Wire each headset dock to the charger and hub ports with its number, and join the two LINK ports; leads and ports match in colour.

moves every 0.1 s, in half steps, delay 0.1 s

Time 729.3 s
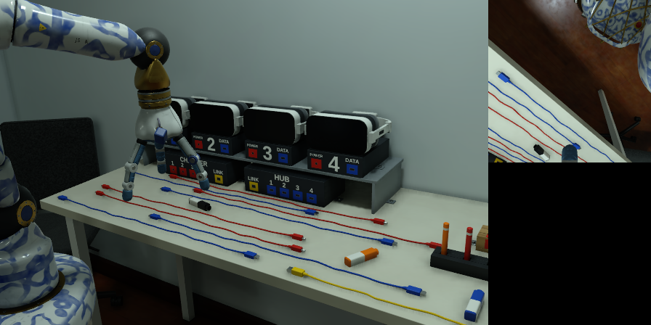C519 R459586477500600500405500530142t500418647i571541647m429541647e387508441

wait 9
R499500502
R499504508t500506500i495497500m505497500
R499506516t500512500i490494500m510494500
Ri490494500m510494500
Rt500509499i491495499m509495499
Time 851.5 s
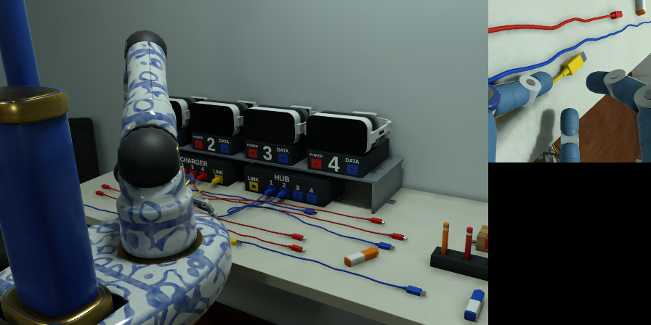C519 R470643539580556478504459409035t500475646i522513647m478513647e444531537

R540502481
R549506478
R547508479499500502500
R534514486
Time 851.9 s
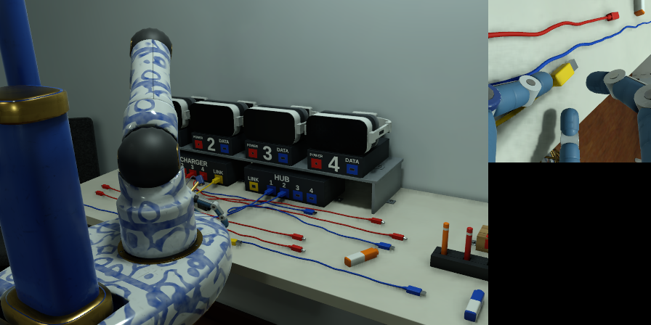C519 R478644535579557477504458409035t500475646i522513647m478513647e449530537

R522518490
R507512492
R499504489
R496500486
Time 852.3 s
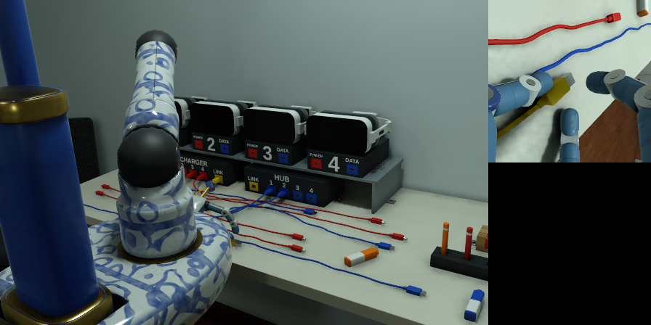C519 R482647532579557477504458409035t500475646i522513647m478513647e450531538

R496500486
R496500486
R497500491
R501500503
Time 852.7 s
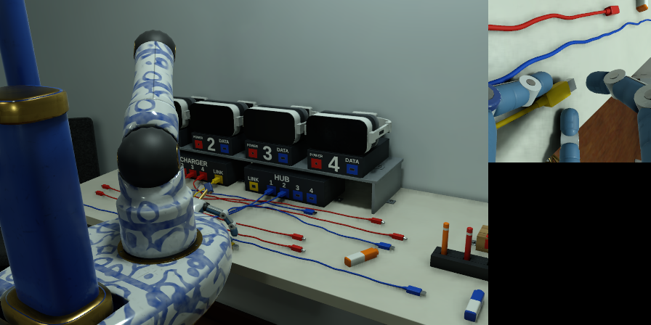C519 R482647530579557477504458409035t500475646i522513647m478513647e449531538

R504500514
R504498514
hold
R500500500
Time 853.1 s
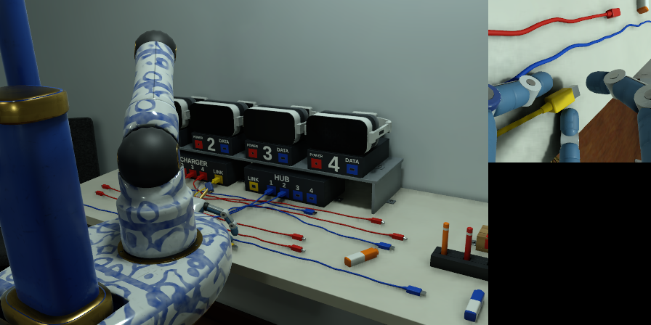C519 R482647532579557477504458409035t500475646i522513647m478513647e450531538

hold
hold
R500502500
R500506500
R500508500
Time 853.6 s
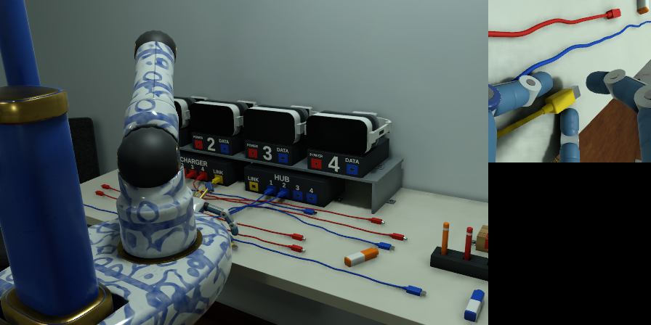C519 R482648532579557477504458409035t500475646i522513647m478513647e449532538

R500498500
Rt500498501
hold
R501500498
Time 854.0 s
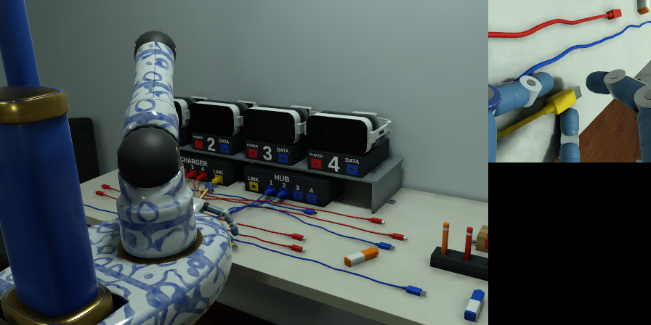C519 R482648532579557477504458409035t500475646i522513647m478513647e449532538

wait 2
R500504500t500503500i497498500m503498500
R500508500t500508500i492495500m508495500
R500510500t500511500i490494500m510494500
R501508498t500505501i495497500m505497500
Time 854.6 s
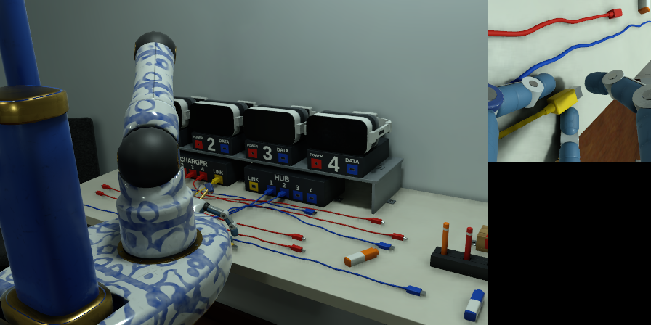C519 R482648532579557477504459409024t500481646i518510647m482511647e449533539

R501506498t500502499i494497497m505496497
R501506498t500504497i491495494m509492493
Rt500506496i489494493m513490492
Rm511491493
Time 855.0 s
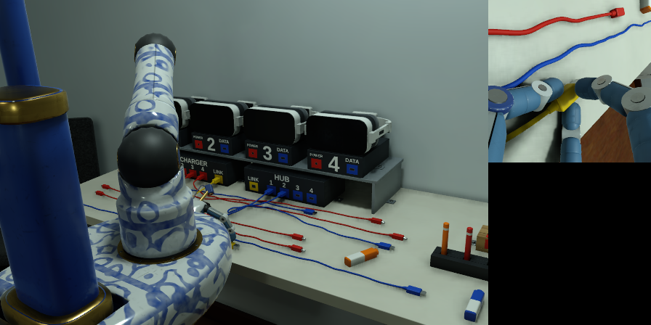C519 R482649532579557477504459409011t500486644i509505643m487510646e449533539

Rt500506498m510490494
Ri497498499m509489494
R501496498
R501490498m509488494
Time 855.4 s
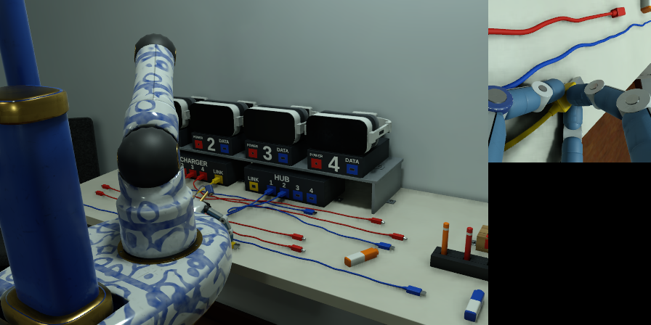C519 R482649532579557477504459409008t500486645i505503641m488510645e449533539

R500484500t500506498i499500500m506490496
R500480500t500504498i501502501m504491497
R500486500t500505498m504491496
Ri501501501
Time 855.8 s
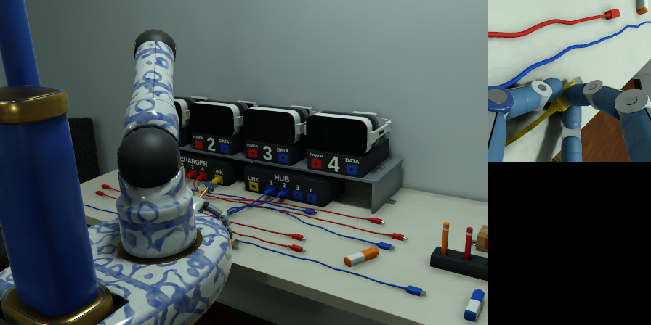C519 R482646531579557477504458409008t500485645i505503642m488509646e450530537

Rt500503499i504502502m501493498
hold
R500494500t500504498i502501501m502493497
R501470503500498500500i500499500m505493497
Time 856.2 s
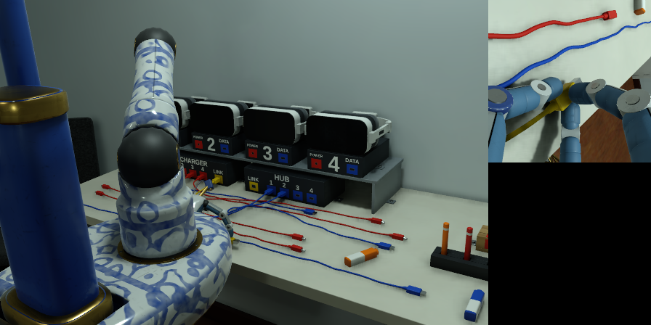C519 R482646532579557477504458409012t500484646i508505643m486508646e450529537

R502446507500492500500t500506498i498498499m506492496
R501444515500482500500t500506498
R503454528501470498500i498499499
R503468543501466498500
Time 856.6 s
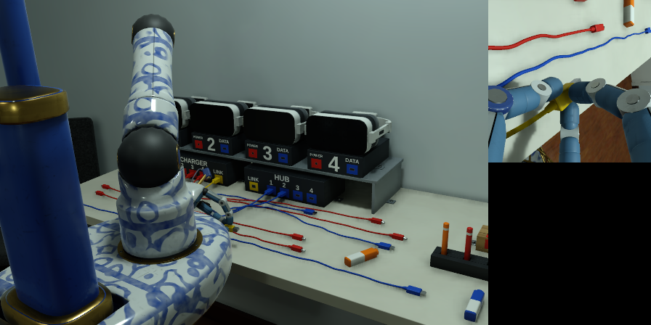C519 R482636535580558485513459410010t500485646i507504643m486508646e449519530

R505482550501466498500
R505492554501464496500
R505496556501464498500t500507497i499499500m507492496
R503498556501464498500t500508496i497498498m509491494
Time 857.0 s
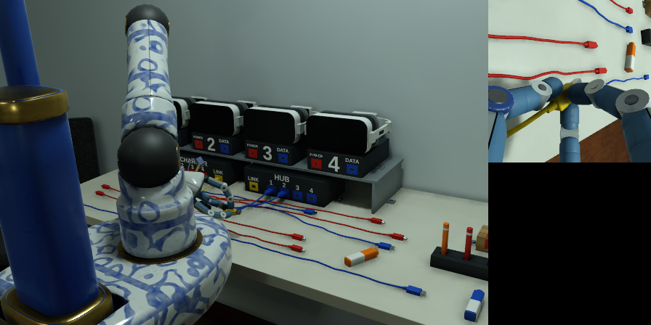C519 R483632546582556507536458416010t500485646i506503642m486508646e448517528

R505498556501464498500t500510495i495497497m511489493
R505498556501464498500t500511495i494497496m512488492
R505500554503464499500t500512494i494497496m514486491
R505500556503464499500t500513493i494497495m515486489
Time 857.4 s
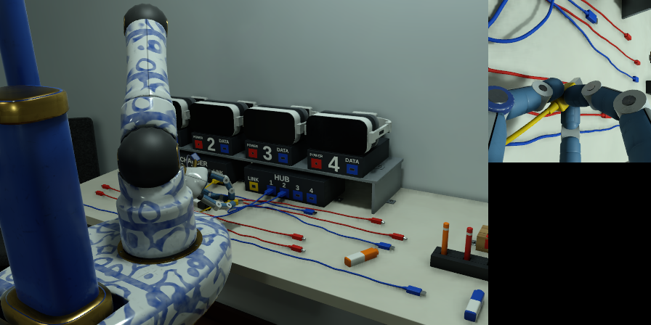C519 R484631559578555528556458428006t500486645i503501641m487509646e448517528

R505502556503464499500i494497496
R507504555502464501500i495497497m515485489
R507506555502464501500
R507508555503462499500
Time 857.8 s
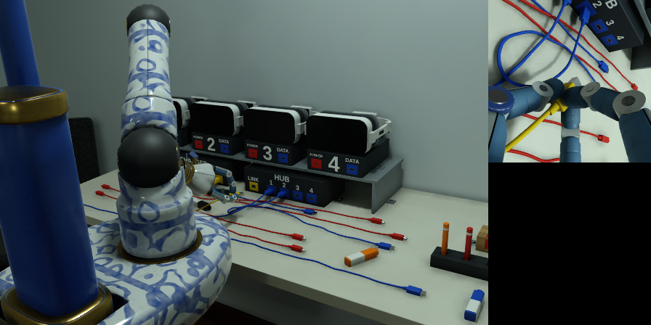C519 R485632572569554548572458445005t500486645i502501640m487508646e451517529

R507512557503462499500
R507516555502464501500
R508518553502464501500
R510522552502464501500
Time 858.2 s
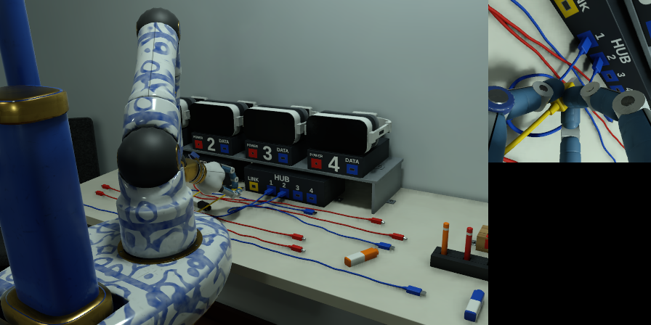C519 R486635585554553565584457466005t500486645i502501640m487508646e457521532

R515526551502464501500
R522528549502464501500
R524530548504468501500
R527532545502480501500
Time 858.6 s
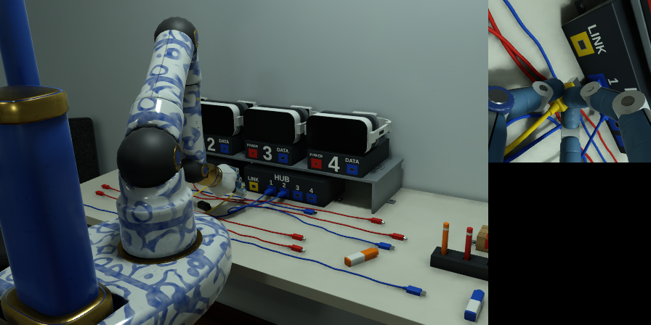C519 R489640597535552578590457488005t500486645i502501640m487508646e467528535

R529530541
R519518525i496498498m515484489
hold
Rt500511495i499499500m512485491
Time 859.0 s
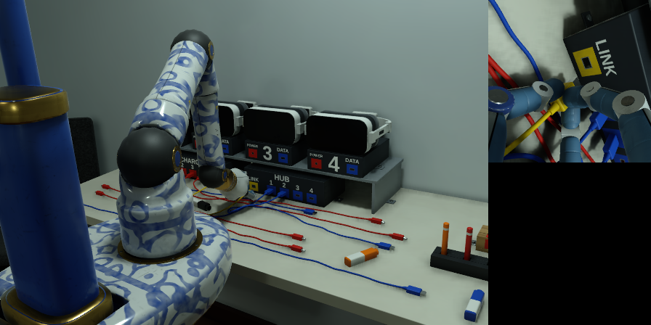C519 R493645604531552580590457493005t500486645i502501640m487508646e471533537

Rt500509496i502501502m509487493
R500500500502498501500
R502500501502492501500i501501501
R501498503504486501500
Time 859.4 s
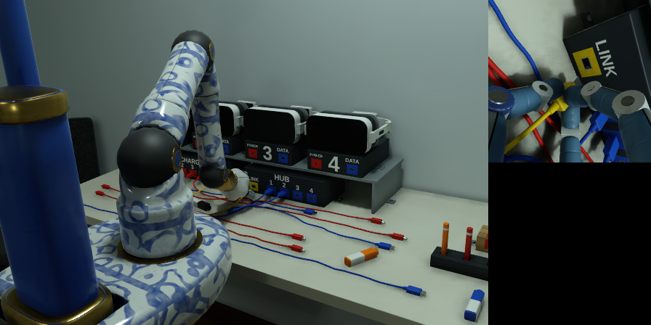C519 R493645604529551581590457494007t500486645i503502642m487508646e472533537

R501498503506482500500
R501500503504482499500
R501500503502488501500i499500499
hold
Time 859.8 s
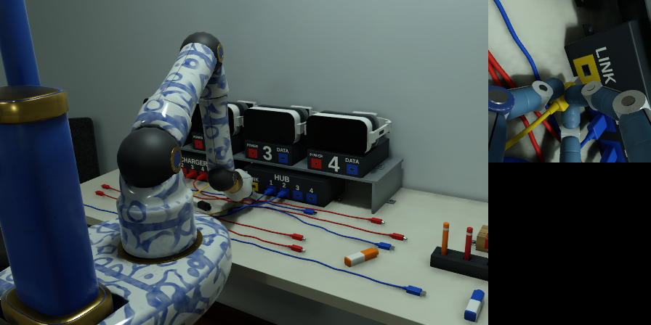C519 R493645605519549585590457504007t500486645i503502642m487508646e477534536

hold
R500500506
R503500511t500506497i504502502m505491496
R502500513
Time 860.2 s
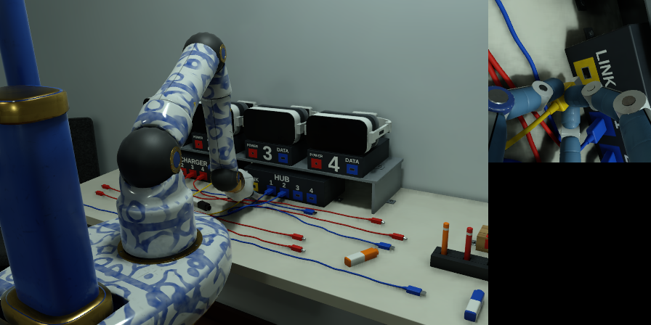C519 R494645606518549585590458505007t500486645i503502641m487508646e477534536

R502500513i502501501
R501500515
R502502513
R506502508
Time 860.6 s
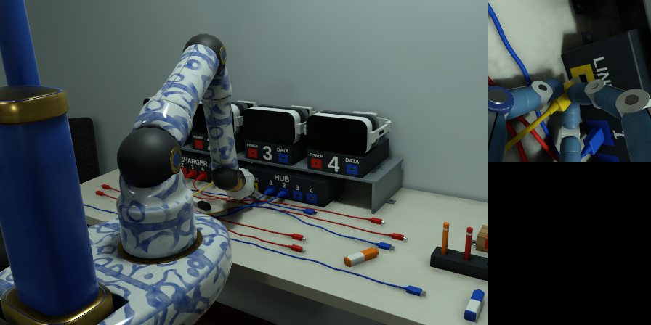C519 R494645609518549585590458505009t500485645i506503642m487509647e477535537

R509500505
R510498503
R510498503
R510500503
